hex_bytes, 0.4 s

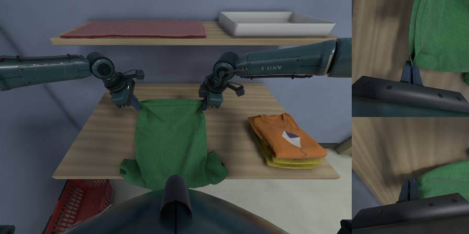R 116 373 433, -14 96 26, 0 26 -97, 3. L -156 365 430, 29 93 24, -1 26 -97, 3. Base. Head 0 45. Camera 1259, 0 71 71, 100 0 0

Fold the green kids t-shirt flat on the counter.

83C6E69ED7DB7FF805FC07756EA9EF7E37F97DCFFF800800800800800
